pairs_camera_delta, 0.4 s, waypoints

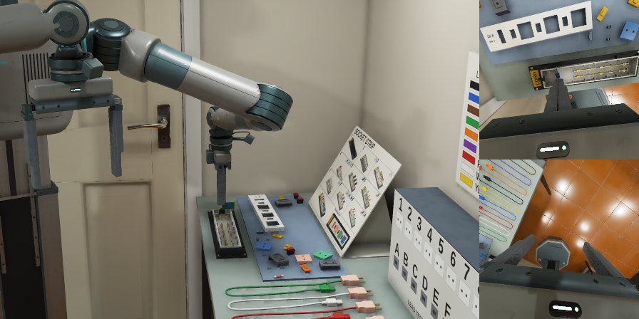R -278 26 1158, -1 95 30, -87 14 -47, 128. L -55 124 2054, 0 96 29, 11 29 -95, 0. Base. Camera 803, 1 -96 -30

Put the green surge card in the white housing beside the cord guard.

R: position x=+0 y=+0 z=+0 rotation rx=+0.0 ry=+0.0 rz=+0.0 | L: position x=-19 y=+8 z=+30 rotation rx=+0.1 ry=-0.1 rz=+0.2 grip=+1 | base forward=+0 left=+0 turn_left=+0.0
